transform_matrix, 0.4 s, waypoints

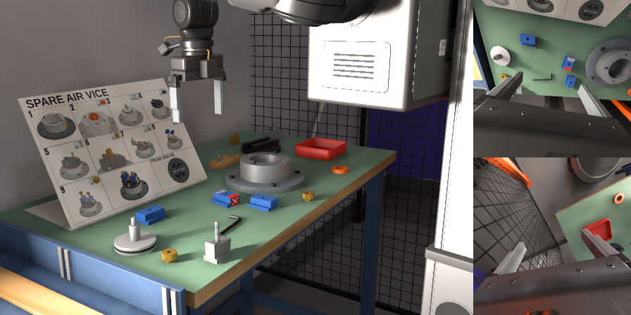R 338 -654 268, 0 7 -100, 7 99 7, 110. L 435 141 228, 0 0 -100, 0 -100 0, 110. Base. Camera -353 855 427, 66 -70 -27, -73 -69 -2
right matrix: -0.997 0.072 0.001 0.338 0.072 0.995 0.074 -0.654 0.004 0.074 -0.997 0.268; gripper: 0.110
left matrix: 1.000 0.001 -0.001 0.435 0.001 -1.000 -0.001 0.141 -0.001 0.001 -1.000 0.228; gripper: 0.110
base: 0.000 0.000 0.000

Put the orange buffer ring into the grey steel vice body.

right matrix: -1.000 0.011 -0.025 0.293 0.005 0.975 0.224 -0.600 0.027 0.224 -0.974 0.177
left matrix: 1.000 0.001 0.000 0.435 0.001 -1.000 0.000 0.141 0.000 0.000 -1.000 0.228
